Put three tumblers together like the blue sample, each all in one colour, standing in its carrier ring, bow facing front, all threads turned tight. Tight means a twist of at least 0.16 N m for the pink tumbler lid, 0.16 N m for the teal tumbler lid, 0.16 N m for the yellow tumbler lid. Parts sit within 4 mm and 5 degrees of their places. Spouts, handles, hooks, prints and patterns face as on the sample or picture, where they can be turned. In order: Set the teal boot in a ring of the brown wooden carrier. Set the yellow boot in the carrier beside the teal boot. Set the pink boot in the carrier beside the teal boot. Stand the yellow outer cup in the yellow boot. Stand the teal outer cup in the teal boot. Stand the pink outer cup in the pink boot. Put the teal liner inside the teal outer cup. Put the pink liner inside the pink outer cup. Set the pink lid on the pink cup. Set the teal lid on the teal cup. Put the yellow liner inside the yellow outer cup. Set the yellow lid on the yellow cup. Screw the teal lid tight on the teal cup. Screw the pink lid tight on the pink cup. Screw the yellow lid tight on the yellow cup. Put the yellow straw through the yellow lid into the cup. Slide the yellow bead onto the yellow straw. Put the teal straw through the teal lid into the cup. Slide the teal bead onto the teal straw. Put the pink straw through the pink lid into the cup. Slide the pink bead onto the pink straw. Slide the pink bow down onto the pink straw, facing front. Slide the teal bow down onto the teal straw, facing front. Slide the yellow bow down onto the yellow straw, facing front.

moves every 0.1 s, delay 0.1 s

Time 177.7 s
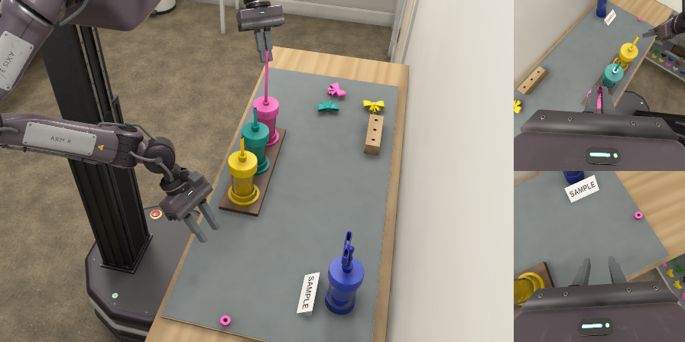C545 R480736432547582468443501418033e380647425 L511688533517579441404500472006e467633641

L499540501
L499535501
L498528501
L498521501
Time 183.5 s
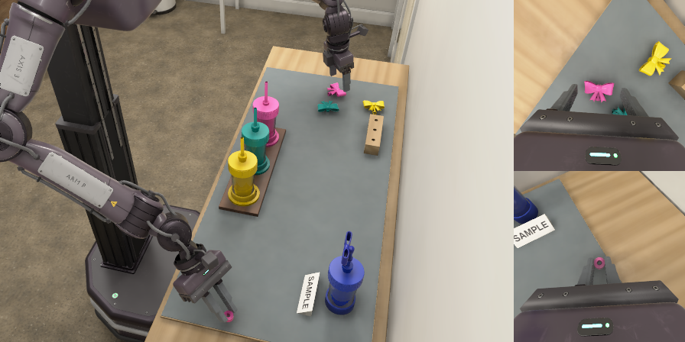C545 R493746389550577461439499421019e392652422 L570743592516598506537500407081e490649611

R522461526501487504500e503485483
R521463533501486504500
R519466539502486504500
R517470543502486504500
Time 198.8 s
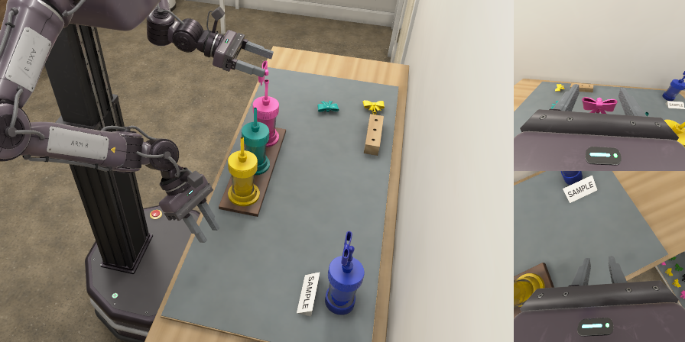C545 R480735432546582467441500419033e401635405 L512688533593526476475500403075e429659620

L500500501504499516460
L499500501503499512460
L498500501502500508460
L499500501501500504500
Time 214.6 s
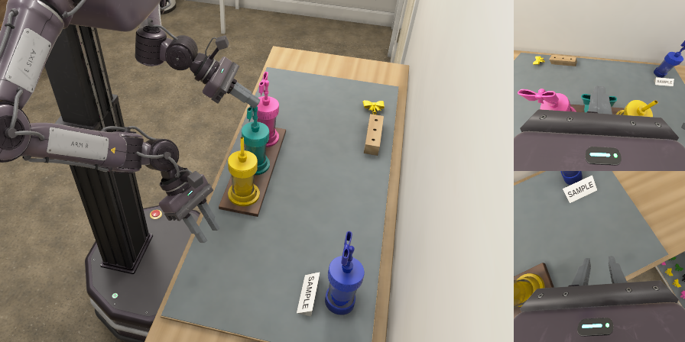C545 R480735432546582467441500419033e401636405 L506699505583553480477500403000e428672589

hold
hold
R500490500499500499500 L499493501e491498496
R501479499498501498500 L501484503e485497493
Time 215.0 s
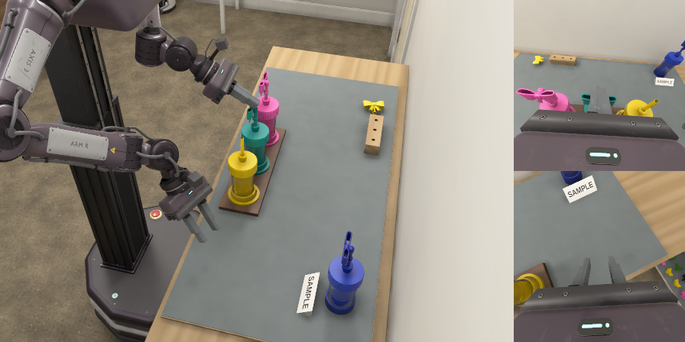C545 R480735431546582466441500419033e401636405 L506699505583553480477500403000e428672589

R502467497497502496500 L513483508502501500500e495499498
R505458492496503495500 L526489515504502500500
R511454487495503495500 L538491522505502500500
R516455482495503495500 L544491527505502501500
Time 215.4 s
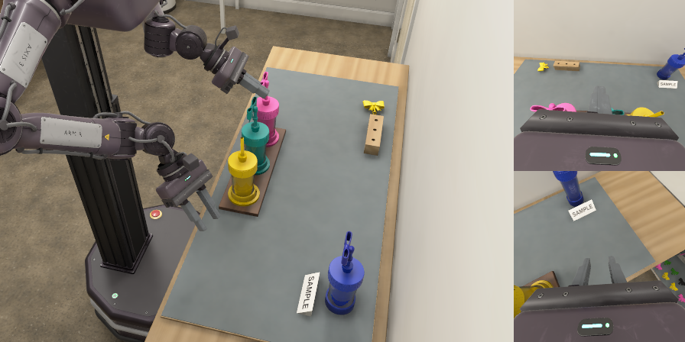C545 R482720428550577461439500421033e401629402 L513693509582554481475504403000e426671589

R519459477495503495500 L545490528503502502500
R521462473494502495500 L544489529501501503500
R522466470495502495500 L542487530500499504500
R524469468495503494500 L542485530498497505500
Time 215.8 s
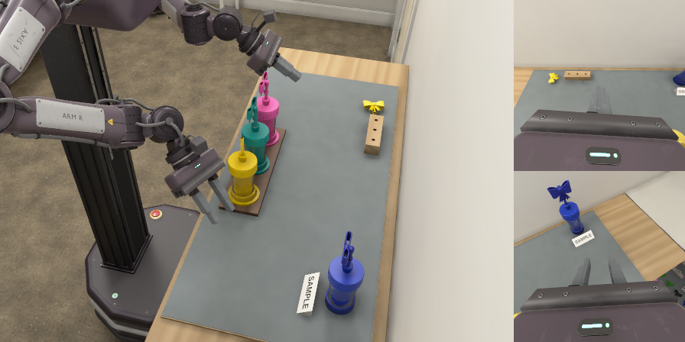C545 R491702418554570454436499423033e403618397 L534689522579558482473507404000e436672595

R526473465495503494500 L541485530496496507500
R527476464495503495500 L540485531495494508540
R527478464496503495500 L540485533493492509540
R527480464496502495500 L539486533492490510540
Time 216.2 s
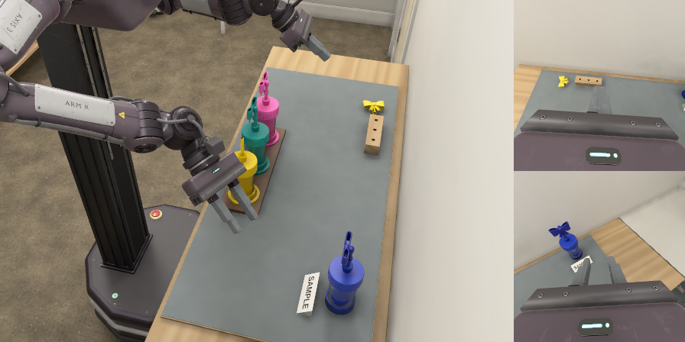C545 R503691402557562446432499426033e405608395 L552683536574565484480498402000e443672596

R525483467496502495500 L537488533490488512540
R522486472496502495500 L537489533488486513540
R516489480497501497500 L536491533487483515540
R510491488498501498500 L535492533486481516540
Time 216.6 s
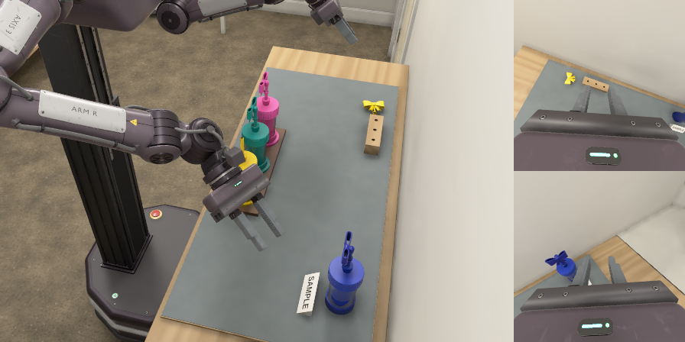C545 R515685388560555442430500429033e406610395 L568678550563576485502480402040e450674573

R504494496 L532495532485478517533
L529498529484475519500
L526502526484473520500
L522506523484473520500
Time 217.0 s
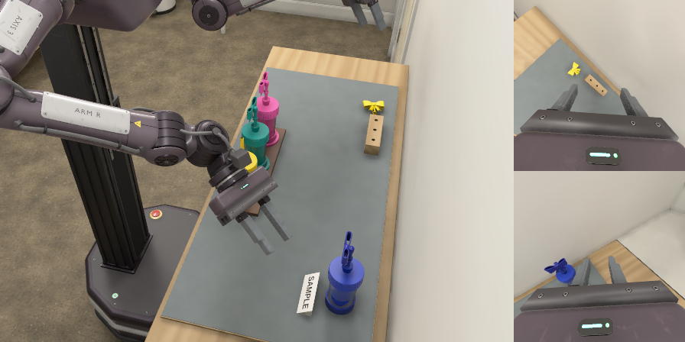C545 R517683386560553440430500429033e406611395 L583677563546588484542463417081e474668567

L519510519485472521500
L516513515486471522500
L513517513487471523500
L511520510488472523500
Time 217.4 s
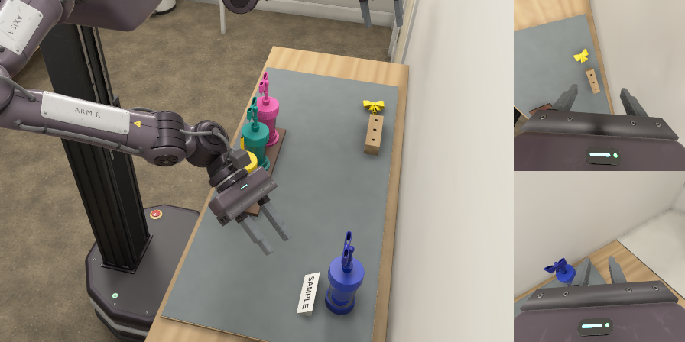C545 R517683386560553441430500429033e406611395 L591682570523595478583469454081e492657569

L508521508490475522500
L505520505492478520500
L502515502495484515500
L500510502497490509500
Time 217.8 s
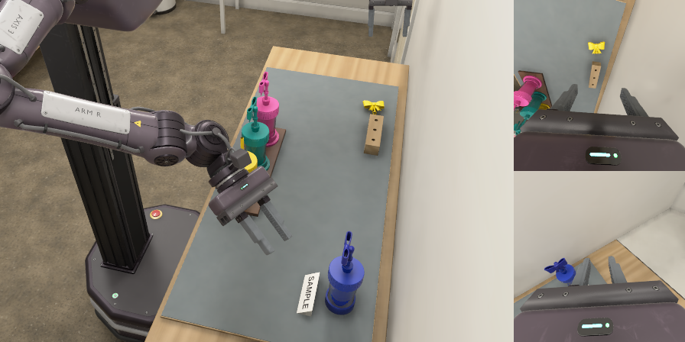C545 R517683386560553441430500429033e406611395 L595691573502595468599495491081e506642572

L498505501498495504500
hold
hold
hold
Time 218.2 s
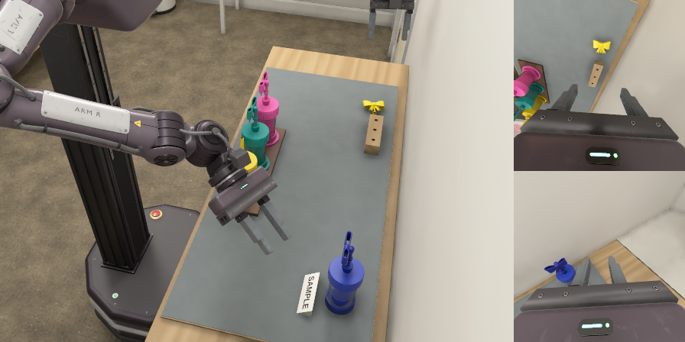C545 R516683386560553440430500429033e406611395 L595693573499594465600500498081e510637573

hold
hold
R499499502
R499498503 L497499501
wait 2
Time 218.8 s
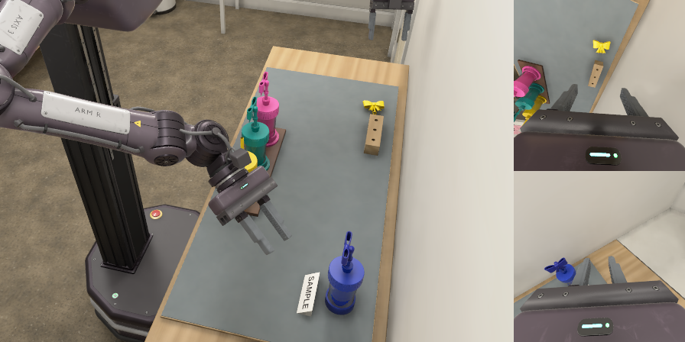C545 R517683386560553441430500429033e406611395 L595693573499594466600500497081e510637573

R499499501
hold
R499501501 L498500501
R499504501e502508500 L498504501e502501500
R499509501e502513500 L498510501e502507500
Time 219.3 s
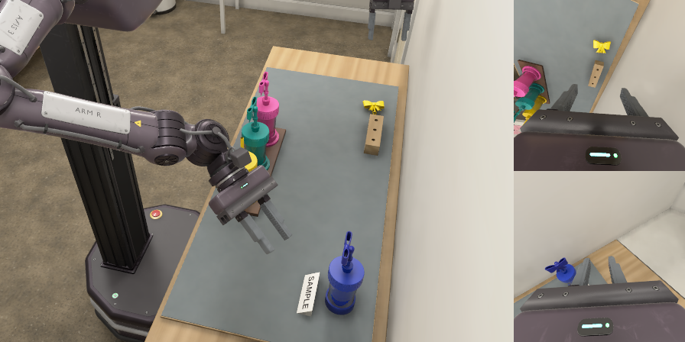C545 R517683386560553440430500429033e406611395 L595693573499594466600500497081e510637573

R499514501e501519500 L499515501e502513500
R499519501e501524501 L499519501e503515500
R499523501e501528501 L498524501e503516500
R499524501e501529501 L498524501e502517500
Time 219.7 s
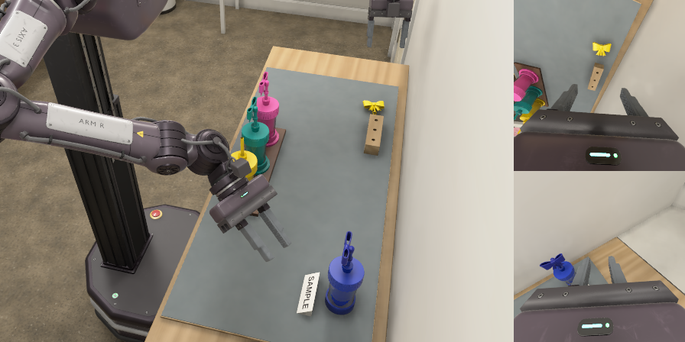C545 R517690386560553440430500429033e407618395 L595700573499594466600500497081e510643573

R499521502e501527501 L498521501e502518501
R499520502e501526501 L498521502e502518501
R498520501e501525501 L498521502e502517501
R499519501e501524501 L498519501e502516500
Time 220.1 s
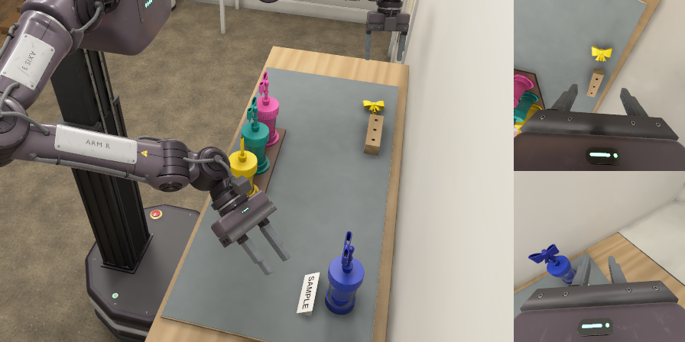C545 R517700386560553440430500429033e407628395 L595711573499594466600500497081e510653573

R499517501e501522500 L498516501e502516500
R499518501e501523500 L498518501e502517500
R499519501e501525501 L499520501e502517501
R499518501e501524501 L499519501e502516501
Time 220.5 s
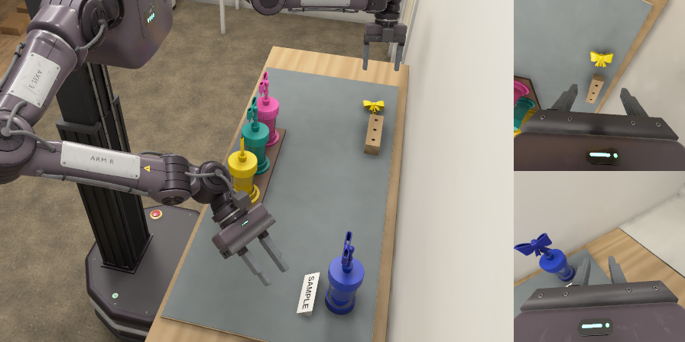C545 R517709386560553440430500429033e407637395 L595719573499594466600500497081e510662573

R499518501e501523501 L498518501e502516500
R499518501e501523501 L498518501e502516500
R499518501e501523501 L498519501e502516500
R499517501e501523500 L498518501e502516500
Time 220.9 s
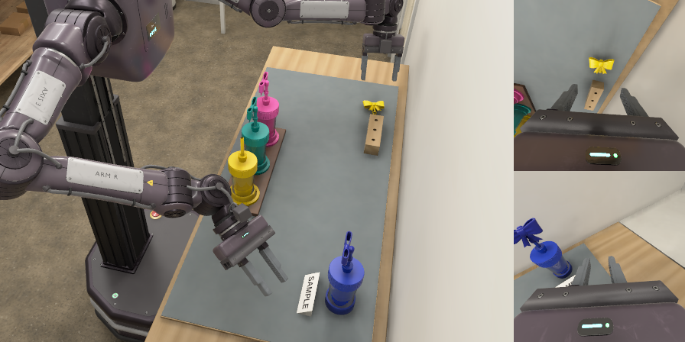C545 R517718386560553440430500429033e407646395 L595728573499594466600500497081e510670573

R499519501e501524501 L498519501e502517500
R499519501e501524501 L499519501e502517500
R499518501e501523500 L499518501e502517500
R499516501e500522500 L499516501e502517500
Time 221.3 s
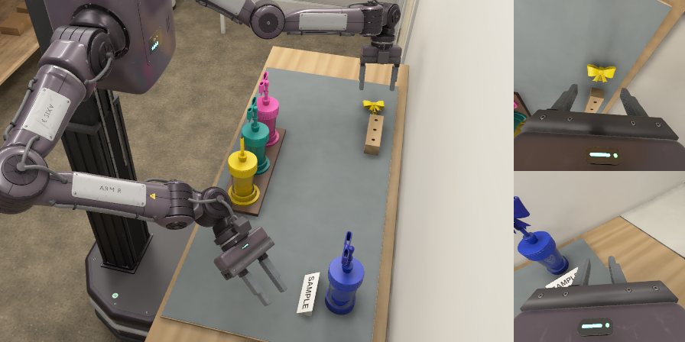C545 R517727386560553440430500429033e407655395 L595737573499594466600500497081e510679573

R499513501e500519500 L498513501e502517500
R499508501 L498508501e502510500
hold
hold
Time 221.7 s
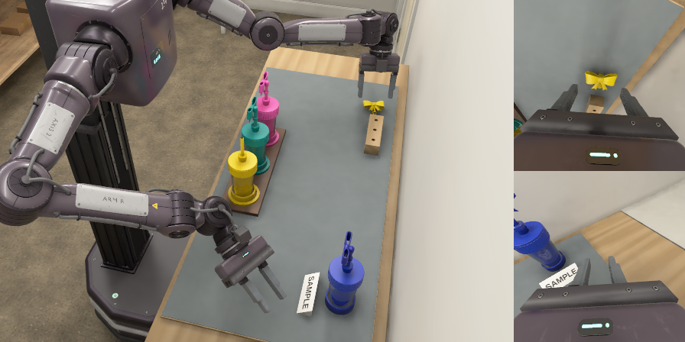C545 R517733386560553441430500429033e407661395 L595743573499594466600500497081e510687573

hold
hold
L498501501
L499506501
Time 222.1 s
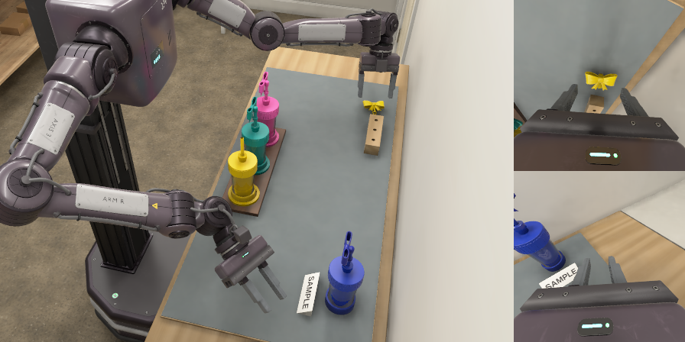C545 R517733386560553440430500429033e407661395 L595743573499594466600500497081e510687573

L499512501
L499516501
L499518501501500500477
L499515501
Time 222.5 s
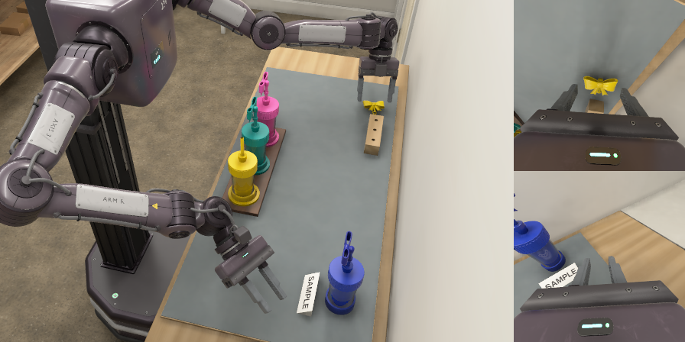C545 R517733386560553440430500429033e407661395 L595748573499594466600500497081e510686573

L499510501
L498505501
L498501501
hold
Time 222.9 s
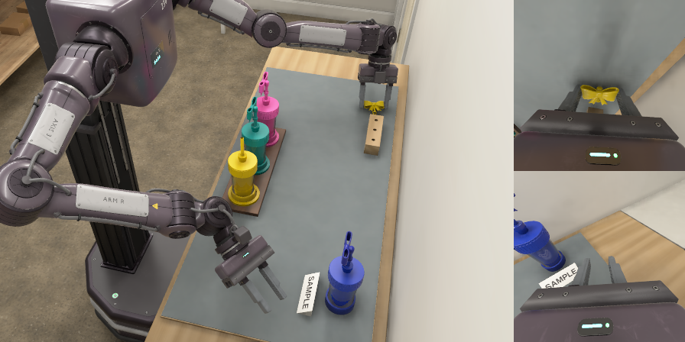C545 R517733386560553440430500429033e407661395 L595753573499594466600500497060e511685574

hold
R499498501 L498498501499500500497
R499494501e501498501 L498494501e501493501
R499488500e501493501 L498489501e501487501
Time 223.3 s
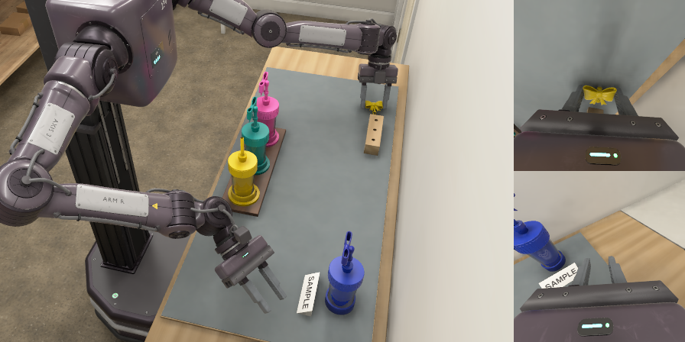C545 R517733386560553441430500429033e407661395 L595753573499594466600500497055e511685574

R499483500e500488501 L498484501e501481500
R498479501e500484500 L498479501e501478500
R499474501e500480500 L498474501e501477499
R499474501e501480500 L498474501500500500503e501477499
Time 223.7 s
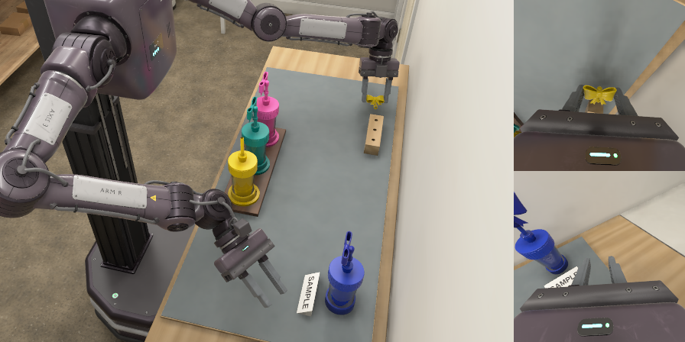C545 R517726386560553441430500429033e407654395 L595746573499594466600500497056e510679574

R499477501e501482500 L498477501e502477500
R499481501e501486501 L498481501e502478500
R499482501e500487501 L498482501e502478501
R499480501e500486501 L498481501e502477500
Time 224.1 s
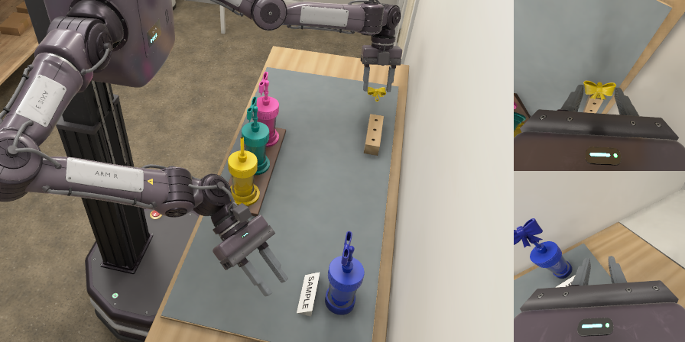C545 R517716386560553440430500429033e407644395 L595736573499594466600500497059e510671574

R499480501e501486501 L498481501e502477500
R499481501e501486501 L498481501e502478501
R499480501e501485501 L498480501e501478500
R499478501e501484501 L498478501e502477500
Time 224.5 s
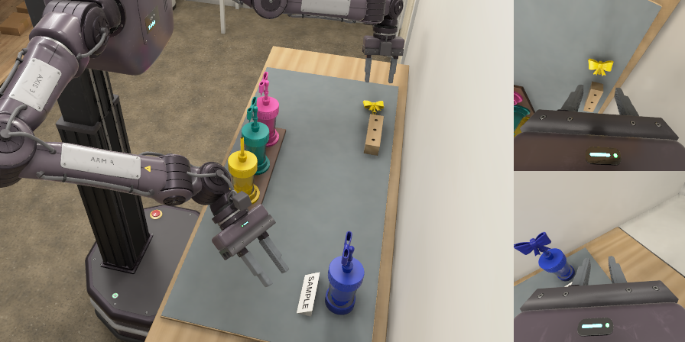C545 R517708386560553440430500429033e407636395 L595728573499594466600500497059e510663574

R499479501e501485501 L498480501e502477500
R499482501e501487501 L498482501e502477501
R499480501e501485501 L498480501e502477501
R499479501e500485501 L498479501e502477500
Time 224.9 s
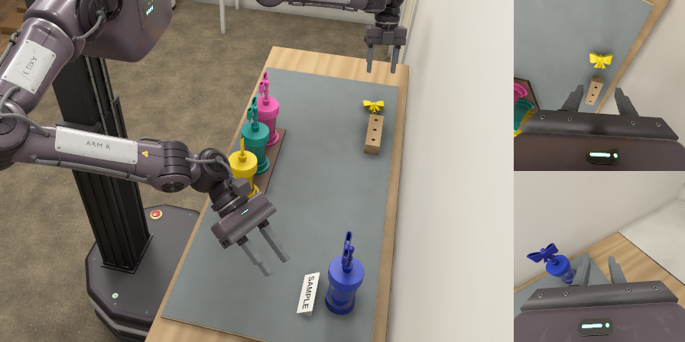C545 R517699386560553440430500429033e407627395 L595719573499594466600500497059e510654574

R499480501e500486501 L498481501e502477501
R498480501e501485501 L498480501e502476501
R499479501e501484501 L498479501e502476501
R499479501e501485501 L498479501e502476501
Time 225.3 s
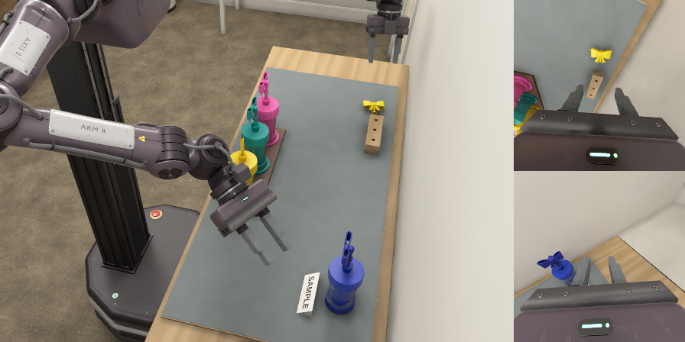C545 R517690386560553440430500429033e407618395 L595711573499594466600500497059e510645574

R499482501e501488501 L498483501e502475501
R499488501e501492501 L498488501e503478501
R499494501e501499501 L498493501e502487501
L498497501e502494501
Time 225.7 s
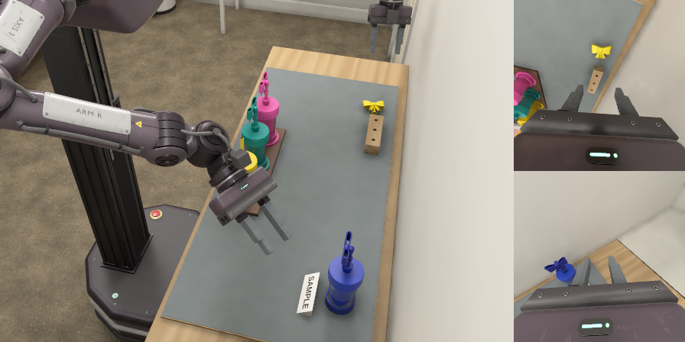C545 R517683386560553441430500429033e407611395 L595703573499594466600500497059e510636574

Le502497501
hold
hold
L498499501500500500497
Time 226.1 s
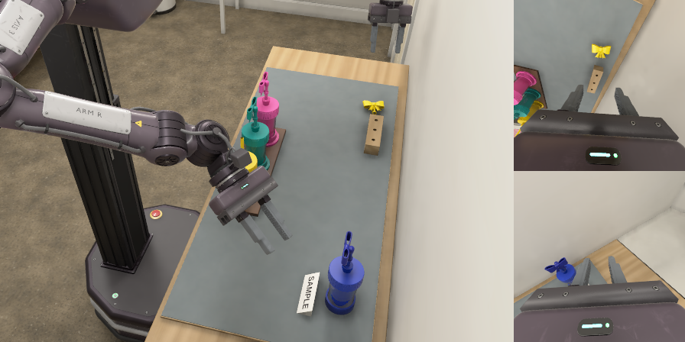C545 R517683386560553440430500429033e407611395 L595703573499594466600500497059e510636574

L498499501500500500496
hold
hold
hold
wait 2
